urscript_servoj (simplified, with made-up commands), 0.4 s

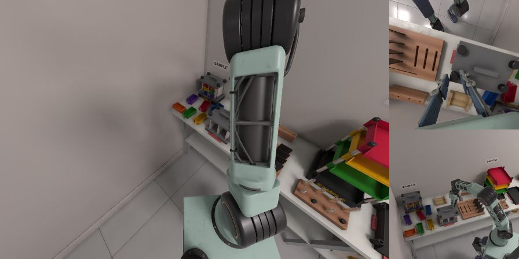R joints -13 29 -40 104 22 55 -20, 478 -150 135, -1 -1 -100, 29 96 -1, 33. Torso joints 338. Base. Camera -4 131 647, 63 -3 -78, -6 -100 0
servoj([-0.2289, 0.5137, -0.6999, 1.8197, 0.3861, 0.9543, -0.3416])
rq_move(195)
set_torso([0.338])
set_base([0.000, 0.000, 0.0000])

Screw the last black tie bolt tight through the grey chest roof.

servoj([-0.0642, 0.4625, -0.4842, 1.8187, 0.2539, 0.9270, -1.2056])
set_base([0.000, 0.000, -0.0002])
